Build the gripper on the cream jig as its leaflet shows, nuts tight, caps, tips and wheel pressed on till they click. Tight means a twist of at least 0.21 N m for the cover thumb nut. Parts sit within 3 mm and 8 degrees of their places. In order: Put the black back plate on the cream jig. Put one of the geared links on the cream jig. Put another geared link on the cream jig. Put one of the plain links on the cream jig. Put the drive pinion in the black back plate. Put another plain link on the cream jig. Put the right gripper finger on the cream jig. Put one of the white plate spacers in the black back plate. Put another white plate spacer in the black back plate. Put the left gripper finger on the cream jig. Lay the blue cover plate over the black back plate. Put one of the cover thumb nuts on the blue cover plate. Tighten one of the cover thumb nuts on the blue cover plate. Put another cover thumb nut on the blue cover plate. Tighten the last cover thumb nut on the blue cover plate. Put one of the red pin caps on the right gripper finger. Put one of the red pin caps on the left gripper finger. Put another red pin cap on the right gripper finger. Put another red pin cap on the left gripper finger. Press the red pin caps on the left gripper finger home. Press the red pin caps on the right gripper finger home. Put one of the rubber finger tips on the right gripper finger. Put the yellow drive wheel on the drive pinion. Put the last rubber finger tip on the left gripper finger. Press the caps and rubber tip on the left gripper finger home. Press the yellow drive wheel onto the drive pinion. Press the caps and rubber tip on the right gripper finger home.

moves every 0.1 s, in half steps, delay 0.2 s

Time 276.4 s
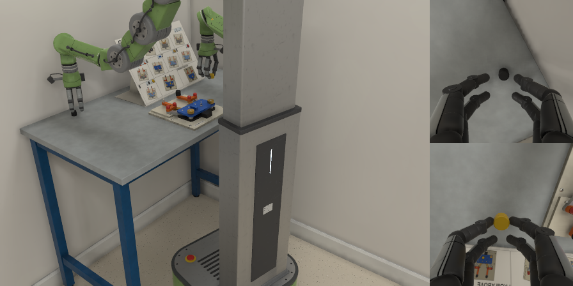C529 R494673727500600501453501412024t518481647i518521647m482516645r482485646e539614667 L362683666501600500472500596041t519529647i518472646m482472646r482528646e425617623

R481502364498490500500e551498453
R481502364496490501500e552496465
R481502364496490501500e548498479
R484504371498492501500
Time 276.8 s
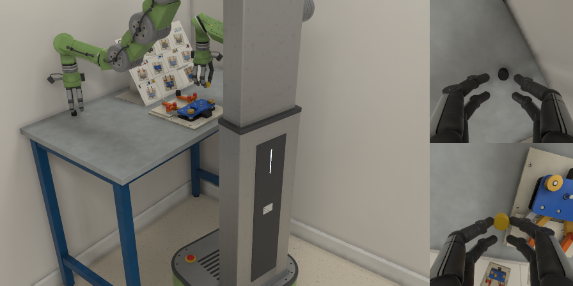C529 R489672700500600501459502409024t518481647i518521647m482516645r482485646e549615653 L362683667501600500472500596041t519529647i518472646m482472646r482528646e425617623

R485504381498492500500
R488508406e517516508 Le500500502
R493512437496496501500
R497510468
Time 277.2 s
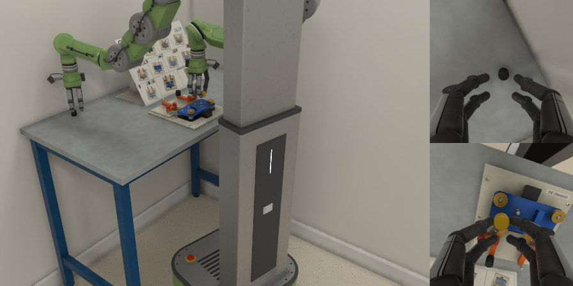C529 R485673675500600501465501406024t518481647i518521647m482516645r482485646e558615651 L362683667501600500472500596041t519529647i518472646m482472646r482528646e425617623

hold
R503500497
hold
R500500498
R500504498
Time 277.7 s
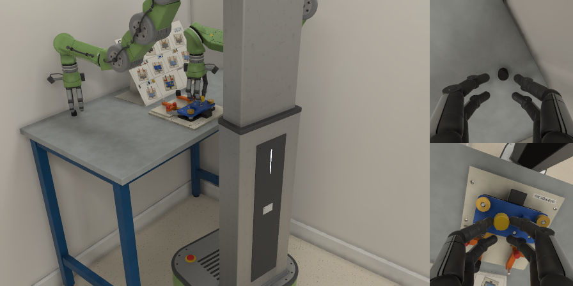C529 R484675669500600500466500406024t518481647i518521647m482516645r482485646e559617652 L362683667501600500472500596041t519529647i518472646m482472646r482528646e425617623

R501508496
R503510497
R502510499
R502510499
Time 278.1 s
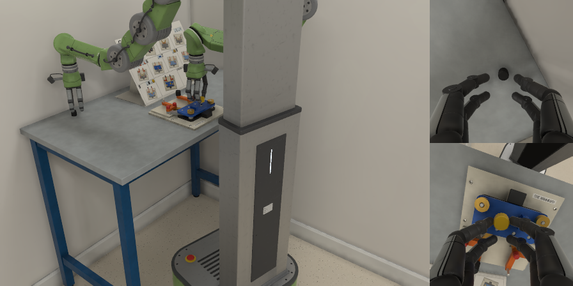C529 R484675669500600500466500406024t518481647i518521647m482516645r482485646e559617652 L362683667501600500472500596041t519529647i518472646m482472646r482528646e425617623

R502508499
R502510500
R502512500
hold
